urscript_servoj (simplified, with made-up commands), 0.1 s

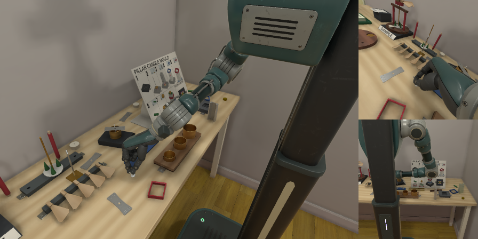R joints 23 22 -87 101 -14 -48 86, 318 154 49, -4 36 -93, 93 36 10, 0, tips 16 43 124, 16 53 126, 6 43 69, -10 41 61, -21 40 56. Torso joints 784. Base. Camera 0 478 530, 38 -75 -55, -87 -48 5
servoj([0.4017, 0.3865, -1.5255, 1.7567, -0.2477, -0.8363, 1.4962])
rq_move(255)
set_thumb([0.016, 0.043, 0.124])
set_index([0.016, 0.053, 0.126])
set_middle([0.006, 0.043, 0.069])
set_ring([-0.010, 0.041, 0.061])
set_little([-0.021, 0.040, 0.056])
set_torso([0.784])
set_base([0.000, 0.000, 0.0000])

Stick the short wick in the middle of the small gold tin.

servoj([0.3524, 0.4139, -1.4680, 1.7299, -0.2526, -0.6804, 1.5915])
set_thumb([0.016, 0.046, 0.123])
set_index([0.017, 0.049, 0.125])
set_little([-0.021, 0.040, 0.057])
